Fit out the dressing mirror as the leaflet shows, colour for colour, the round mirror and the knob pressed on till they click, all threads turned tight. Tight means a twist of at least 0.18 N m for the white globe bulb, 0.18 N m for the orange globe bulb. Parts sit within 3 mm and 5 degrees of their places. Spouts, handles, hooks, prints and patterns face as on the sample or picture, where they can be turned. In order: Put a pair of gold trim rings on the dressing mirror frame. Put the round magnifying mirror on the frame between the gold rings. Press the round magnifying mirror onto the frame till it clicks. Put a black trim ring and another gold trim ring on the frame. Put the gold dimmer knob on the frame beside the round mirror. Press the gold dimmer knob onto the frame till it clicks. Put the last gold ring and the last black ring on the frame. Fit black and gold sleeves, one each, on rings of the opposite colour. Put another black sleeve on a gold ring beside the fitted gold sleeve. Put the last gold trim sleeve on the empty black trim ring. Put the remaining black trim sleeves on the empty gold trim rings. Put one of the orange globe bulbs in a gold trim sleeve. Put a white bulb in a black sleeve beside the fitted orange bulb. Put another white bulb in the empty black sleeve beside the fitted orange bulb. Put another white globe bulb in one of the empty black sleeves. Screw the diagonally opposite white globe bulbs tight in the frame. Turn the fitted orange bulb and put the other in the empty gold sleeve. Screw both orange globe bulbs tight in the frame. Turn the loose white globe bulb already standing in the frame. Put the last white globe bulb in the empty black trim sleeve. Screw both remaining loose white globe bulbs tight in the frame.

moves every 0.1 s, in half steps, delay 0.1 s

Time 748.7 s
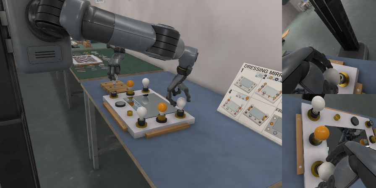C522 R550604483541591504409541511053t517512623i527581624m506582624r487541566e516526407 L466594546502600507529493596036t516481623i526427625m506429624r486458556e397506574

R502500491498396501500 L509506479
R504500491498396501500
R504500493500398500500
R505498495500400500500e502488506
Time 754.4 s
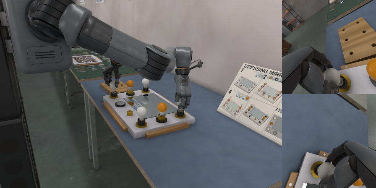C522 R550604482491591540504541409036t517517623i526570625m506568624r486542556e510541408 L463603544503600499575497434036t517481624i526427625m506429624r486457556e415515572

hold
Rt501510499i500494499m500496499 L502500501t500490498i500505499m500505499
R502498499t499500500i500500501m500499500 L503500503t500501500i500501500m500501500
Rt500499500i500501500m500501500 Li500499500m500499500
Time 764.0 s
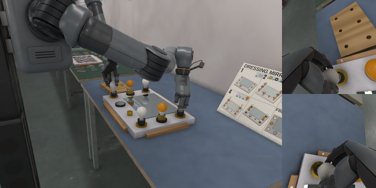C522 R550604482493591541496540409037t517516623i526570625m506569625r487540565e510542408 L464603545520595477572470438036t517481624i526429625m506429625r487460562e428476561

Rt501514498r500500497
Rt501507499i500495499m500497499r500500499 L500500500t501490498i500505499m500505498
Rt500501500i500501500m500500501r500500502 Lt500499500i500501500m500501500r500500502
R501498502t500499500i500501500m500501500 Lt500501500i500499500m500499500r500500502
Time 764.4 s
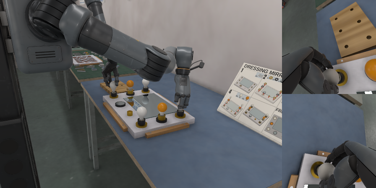C522 R550604482493591541496541409037t517516623i526570625m506569624r487540562e510542408 L464603545520595477572470438037t517482624i526429625m506429625r487460559e428476561

Rt500499500i500502500m500502500 Lt500501500i500498500m500498500
R500500500t500498500i500502500m500502500 Lt500502500i500498500m500498500
Rt500497500i500502500m500502500 Lt500502500i500497500m500497500
R500500500500488500500t500493500i501510500m500511500r500500501 Lt500507500i501492500m500492500r500500502
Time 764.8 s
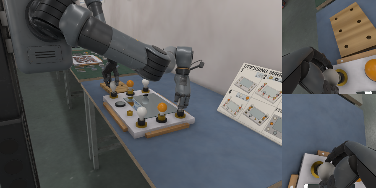C522 R550604482493591541496541409043t516514623i526574625m506572625r487540564e510542409 L464603545520595477572470438042t517485624i526426625m506426625r487460561e428476561

R502500499500466500500t500496500i501508500m500510500 Lt500504500r500500504
R504498499500462500500t501500500r500500502 Lr500500504
R502500499500480500500t500502500 Lr500500503
R500500500t500502500
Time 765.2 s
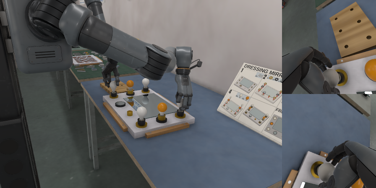C522 R551604482485591538515541410054t517511623i527582625m506582625r487540566e510541408 L464603545520595477572470438053t517489624i527419625m506419625r487460566e428476561

hold
R500500500500500500500
hold
Rt500505500i500495499m500495499 Lt500495500i500505500m500506500
R498500499 L498500499e490508507
Rt500505500i500495500m500495500 L498502499t500495500i500505500m500506500e485512513
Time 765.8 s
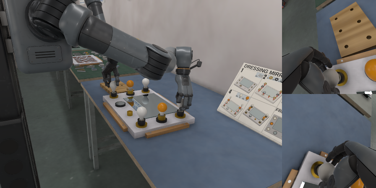C522 R551604482485591539515541410047t517515623i526578624m506578624r487540567e510541408 L464603545520595477572470438046t517485624i526422625m506423625r487460566e427476561

Rt500499500i500496500m500496500 Lt500496500i499505500m500506500e487512512
R500500500t500499500i500496500m500496500 L500500500499500498500t500501500i499506500m500506500
Ri500496500m500495500 Li499506500m500506500
R500500500500506500500i500496500m500495500 Li499506500m500501500
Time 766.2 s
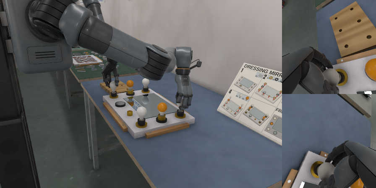C522 R550604482485591538515541410042t517514624i526573624m506573624r487540567e510541408 L463604545520595476572469438040t516485624i526428625m506429625r487460566e425478563

R498500501500514500500i500496500m500495500 Lt501496500i500503500m500502499
R498500501500520500500i500501500m500495500 Lt501488498i500505498m500506497r500500498
R498500501500522500500t500504500i500499500m500499500 Lt501481497i499509498m500509497r500500497
R498500501500518500500t501512499i500495499m500496498r500500498 Lt501480496i499511497m500510497r500500497
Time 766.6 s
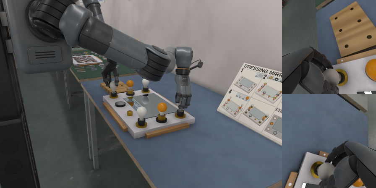C522 R550605482490591540503540409040t517515624i526572625m506569625r487540567e510542408 L463604545520595476572469438036t517482623i526429625m506430624r487460564e426478563

Rt501519497i499492498m500493497r500500497e502496499 Lt501480496i499512497m500511497r500500497
Rt501514498i500494499m500494498r500500497 Lr500500497
Rt501514498i499493499m500493498r500500497 Lr500500497
R499498498i499492499m500492498r500500497 Lr500500497
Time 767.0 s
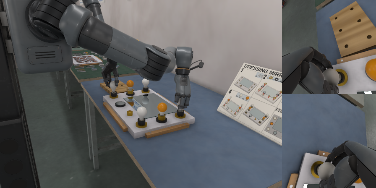C522 R550605482492591540499540409037t516517623i526571624m506569624r487540563e510541408 L463604545520595476572469438035t516482623i526430625m506431625r487460561e425478563

Rt501507499i500496499m500496499r500500499 L500498500t501490499i500506499m500506499r500500499
R502498499t500501500i500500499m500500499r500500502 Lt501500500i500501500m500501500r500500502e507492494
Rt500499500i500501500m500501500 L500496500t500501500i500499500m500499500
R500498500t500499500i500502500m500502500 Lt500501500i500498500m500498500e511486488
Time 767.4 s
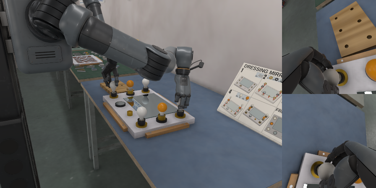C522 R550604482492591540499540409039t516516624i526572624m506571624r487540563e510541409 L463604545520595476572469438039t517484624i526429625m506429625r487460561e426477562

Rt500498500i500502500m500502500 Lt500501500i500498500m500498500
R499500498t500497500i500503500m500503500 Lt500502500i500498500m500498500
R500500500500488500500t500494500i501507500m500509500r500500501 Lt500507500i501491500m500489499r500500502
R502500501500466500500t500497500i501507500r500500502 L500500500t500505500m500491499r500500503
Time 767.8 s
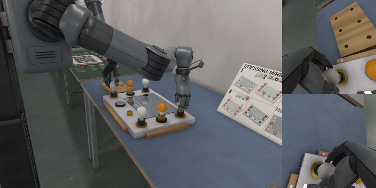C522 R550604482490591540503540409047t516512624i526576624m506575625r487540564e510541408 L464603545520595476572469438046t517487624i526424625m506424625r487460562e428476561

R506500500500440500500t500499500m500506500r500500502 L500500500498500499500t500501500r500500504
R509500502500416500500
R505500503500424500500r500500501 Lr500500502
R502500499500462500500
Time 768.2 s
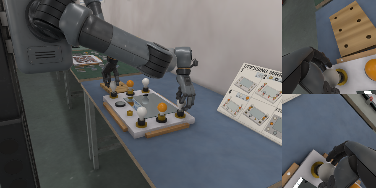C522 R551604482472591530548540422054t516511624i527581624m506581625r487540566e512539407 L464603545521595475572468438053t517488624i527418625m506418624r487460566e427476561

R500500500t501501500
R500500500
hold
Rt500505500i500495500m500495500 Lt500495500i500505500m500505500
R498500501
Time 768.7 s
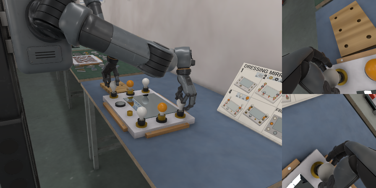C522 R551604482471591529551540424051t517513624i527580624m506580625r487540566e512538407 L464603545521595475572468438051t517487624i527419625m506419624r487460566e427476561

Rt500505500i500495500m500495500 Lt500495500i500505500m500505500
Rt500499500i500496500m500495500 Lt500496500i499506500m500505500
Rt500499500i500496500m500495500 Lt500496500i499506500m500505500
Ri500496500m500495500 Lt500501500i499506500m500505500
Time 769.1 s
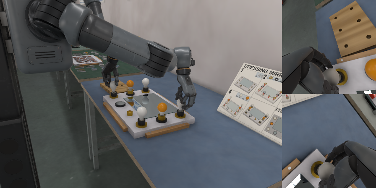C522 R551604482471591529551540424042t517515624i526574624m506573625r487540566e512539407 L464603545521595475572468438040t517483624i526427625m506426624r487460566e427476561

R499500498500508500500i500496500m500495500e501496498 Li500501500m500505500
R498500499500526500500i500496500m500495500e500498500 Lt500495499i500503499m500501499
R496500499500546500500i500501500m500498500 Lt501486498i500506499m500503499r500500498
R493500498500562500500t500508500i500498500m500497499r500500499 Lt501480496i499509498m500506498r500500497
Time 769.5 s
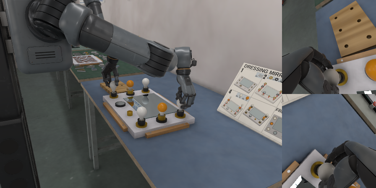C522 R551605482477591534535540415040t517514624i526571625m506569625r487540566e511539407 L464603545521595475572468438038t517482624i526428625m506428624r487460566e427476561

R492498500500564500500t501516498i500494499m500494498r500500497 Lt501482497i499510498m500507498r500500497
R494500500500556500500t501518497i499492498m500492497 Lt501482497i499512498m500509498r500500497
R496500499500536500500r500500497 Lr500500497
Rt501518497i499490498m500489497r500500497 Lt502481496r500500497
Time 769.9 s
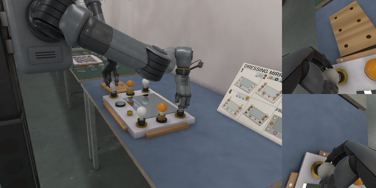C522 R550605482492591540499541409036t517517624i526571624m506569625r487541563e510542408 L464603545521595475572468438036t516481624i526429625m506429624r487460562e427476561

Rt501519496r500500497 Lt502480496i499511497r500500497
R498500501500500500500t502520496i499489498r500500497 Lm500508497
R498500501t502521496m500489496r500500497 Lr500499497
Lt502479495
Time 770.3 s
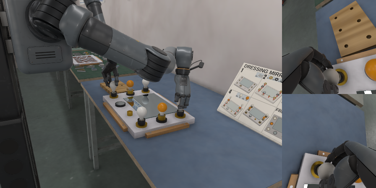C522 R550605482493591540498540409036t517517624i526570625m506568625r487541559e510542409 L464603545521595475572468438036t516481624i526429625m506429624r487459558e427476561

Rt501511498i500495499m500494498 Lt501489498i500506499m500504499r500500499
R500498500t499500500i500500499m500500501r500500502 Lt500501500i500500501m500500501r500501502
Rt500499500i500501500m500501500r500500502 Li500499500m500499500
Rt500499500i500502500m500502500 Lt500501500i500499500m500499500
Rt500498500i500502500m500502499 Lt500502500i500498500m500498500
Rt500498500i500502500m500502500 L500500500t500502500i500498500m500497500
R502500499500488500500t500493500i501508500m500512500r500500502 Lt500507500i501491500m500492500r500500503
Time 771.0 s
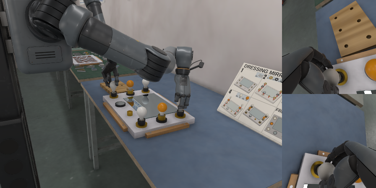C522 R550604482492591541498540409042t517514624i526573624m506571625r487541560e510542409 L464603545521595475572468438042t516484624i526426625m506426625r487460559e427476561

R504500499500464500500t500496500m500510500r500500504 Lt500505500i501492499r500500505
R504500499500460500500t500499500r500500505 Lt500502500r500500505
R500500500500478500500e505490496 Li500499500r500500504
Rr500500502
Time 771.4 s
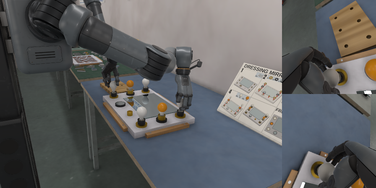C522 R551605482484591538518540410054t517511624i527581624m506581625r487540565e511540408 L464603545521595475572468438054t516489624i527418625m506419625r487460564e427476561

Rt500501500r500500501
Rr500500501 Lr500500501
Rt500505500i500495500m500494500 Lt500495500i500505500m500505500
Rt500505500
Rt500505500i500495500m500494500 L500498500t500495500i500505500m500505500
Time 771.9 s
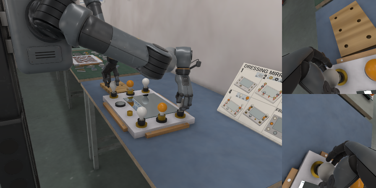C522 R551604482484591538518541410048t517514624i526578624m506578625r487540566e511540408 L464603545521595475572468438048t516486624i526421625m506421625r487460567e427476561

Rt500504500i500495500m500494500 Lt500496500i499506500m500506500
Rt500499500i500496500m500494500 L500500500t500496500i499506500m500506500
Ri500496500m500494500 Lt500501500i499507500m500506500
R499500498500508500500i500496500m500494500 Lt501499500i500502500m500501500
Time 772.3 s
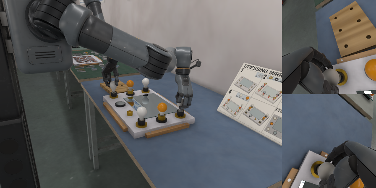C522 R550604482484591538518541410040t517515624i526573625m506571625r487540567e511540408 L464603545521595475572468438039t516483624i526427625m506428625r487460567e427476561

R498500499500522500500t500504499i500499500m500498499 Lt501491499i500504499m500503499r500500499
R496500501500532500500t501512498i500497499m500496498r500500498 Lt501482497i499507498m500506497r500500497
R496500501500534500500t501518497i500494499m500493497r500500497 Lt502478495i499510497m500509496
R498500501500526500500t501518497i499492498m500492497r500500497 Lt502480496r500500497
